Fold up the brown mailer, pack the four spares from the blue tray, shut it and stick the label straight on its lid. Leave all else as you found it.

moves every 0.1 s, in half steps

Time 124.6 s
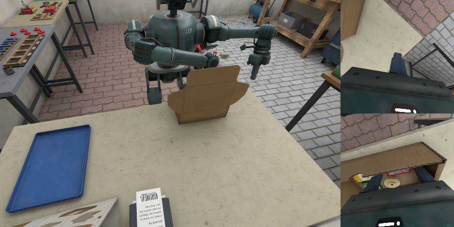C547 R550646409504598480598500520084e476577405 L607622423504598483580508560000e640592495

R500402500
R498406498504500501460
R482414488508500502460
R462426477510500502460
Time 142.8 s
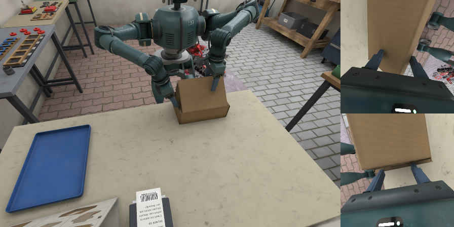C547 R508634396541591509522500402072e427578437 L548620407500600502478498598072e593559465

L505536485484500497497
L504532493479500494500
L502530500471500492500
L501530506467500493500
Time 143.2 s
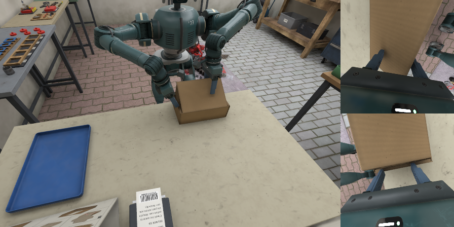C547 R508634396541591509522500402072e427578437 L549625406503599487478514597070e595556468

L500528508471500494500
L501516506498500500500
L499504506527500506515
L500500512540500506500
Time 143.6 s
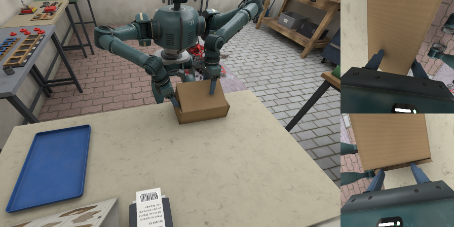C547 R508634396541591509522500402072e427578437 L548627408503599486478514597077e597555469

L496504518538500506528
L497512516525500505500
L497518516
L500522510
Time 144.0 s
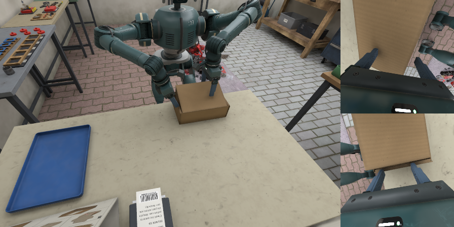C547 R508634396541591509522500402072e427578437 L548628412500600498478502598101e596559467

L499524506
L499526504
L500526502
L500526502
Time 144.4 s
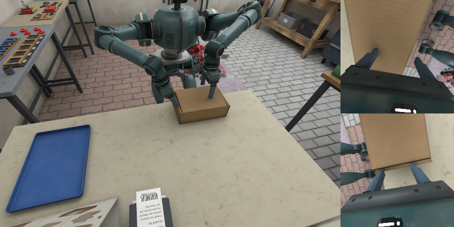C547 R508634396541591509522500402072e427578437 L547633412500600499478501598100e597560466

L500524500e497506495
L502518500e495502497
L502510500
hold
hold
